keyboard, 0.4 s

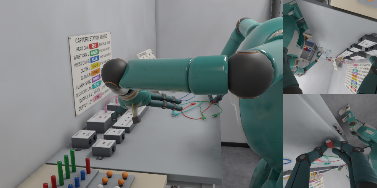R 407 456 1675, -30 80 -52, 69 -19 -70, 13, tips 0 -15 145, 12 17 147, -12 13 147. L 8 276 863, 31 67 68, -95 26 18, 126, tips 0 101 126, 12 -102 129, -12 -102 128. Base. Camera 1275, -1 24 97, 100 3 0

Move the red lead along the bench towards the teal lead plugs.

R> x7 index 0 1 0 middle 0 -5 0
